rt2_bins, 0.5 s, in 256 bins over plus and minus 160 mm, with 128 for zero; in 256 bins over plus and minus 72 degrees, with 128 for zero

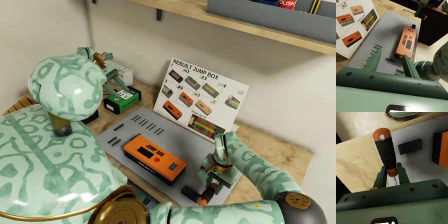R 439 -234 95, -2 3 -100, -7 100 4, 27. L 453 281 229, 25 -78 -58, -95 -30 0, 55. Base. Camera -56 -440 804, 59 52 -61, 69 -72 5

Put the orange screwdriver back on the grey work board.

0 128 124 80 126 128 130 255 128 128 128 128 128 128 128 128 128 128
